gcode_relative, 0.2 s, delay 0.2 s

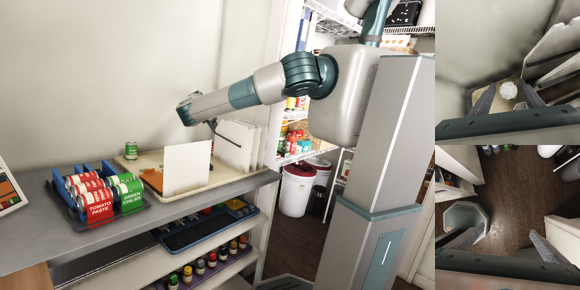R 278 -498 142, 0 0 -100, 0 -100 0, 128. L 728 169 112, 5 -62 -78, -100 -9 0, 66. Base. Camera -527 752 467, 87 -40 -29, -39 -92 10

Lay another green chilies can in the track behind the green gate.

T2 G91 G1 X-0.2 Y0.2 Z-13.4
